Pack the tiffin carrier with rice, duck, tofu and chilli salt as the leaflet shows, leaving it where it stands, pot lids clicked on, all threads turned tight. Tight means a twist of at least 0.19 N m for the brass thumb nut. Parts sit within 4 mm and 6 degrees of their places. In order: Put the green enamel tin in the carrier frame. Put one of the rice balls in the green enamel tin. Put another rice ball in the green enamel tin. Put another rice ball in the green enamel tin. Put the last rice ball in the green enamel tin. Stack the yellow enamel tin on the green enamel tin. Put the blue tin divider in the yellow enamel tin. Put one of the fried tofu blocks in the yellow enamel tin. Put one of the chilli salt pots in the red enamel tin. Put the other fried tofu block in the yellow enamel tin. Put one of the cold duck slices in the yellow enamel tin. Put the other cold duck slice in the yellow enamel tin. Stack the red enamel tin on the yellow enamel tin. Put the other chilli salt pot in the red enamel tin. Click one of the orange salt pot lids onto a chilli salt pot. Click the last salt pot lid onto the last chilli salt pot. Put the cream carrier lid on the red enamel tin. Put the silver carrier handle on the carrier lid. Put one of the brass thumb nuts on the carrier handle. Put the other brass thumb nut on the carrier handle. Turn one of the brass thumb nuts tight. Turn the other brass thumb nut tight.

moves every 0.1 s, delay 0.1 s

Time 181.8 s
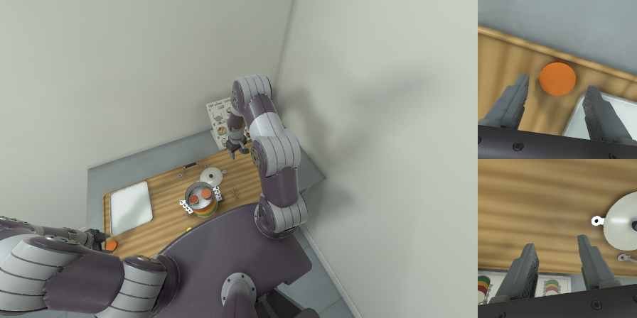C558 R497687372500600500423500436049e508568340 L349715267500600500448500586066e376595258

L501515499
L501508499
L501508499499500500474
hold
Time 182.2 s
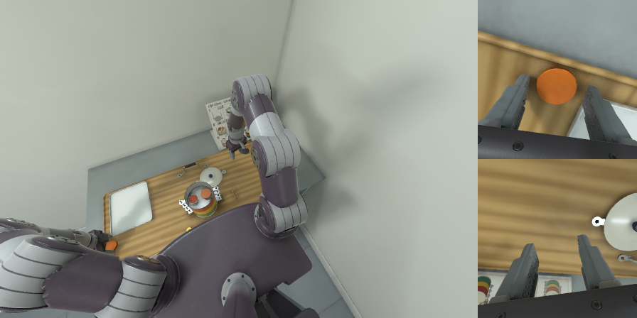C558 R496687372500600500423500436049e506568340 L347718268498600502449497586053e374597258

hold
hold
hold
hold
